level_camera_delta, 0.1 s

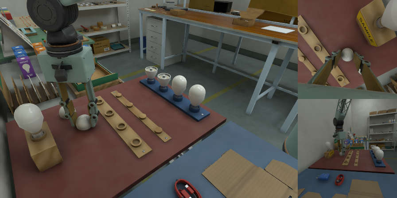R -224 403 465, -1 100 0, -100 -1 4, 55. Base. Camera 436, 0 57 82, 100 0 0

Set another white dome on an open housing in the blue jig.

R503492502500500500498
